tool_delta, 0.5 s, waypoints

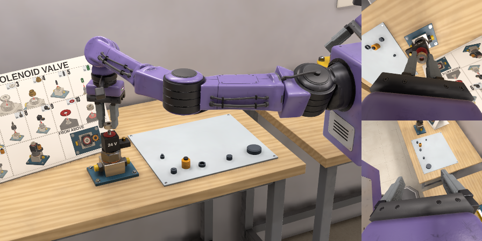R 420 609 1548, -74 67 -5, -18 -14 97, 94. L -215 776 1489, 0 100 0, -98 0 20, 27. Base. Camera 1782, -1 46 89, 100 2 0

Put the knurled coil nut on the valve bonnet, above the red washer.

R500500500 L500500507500500500495 B500500500
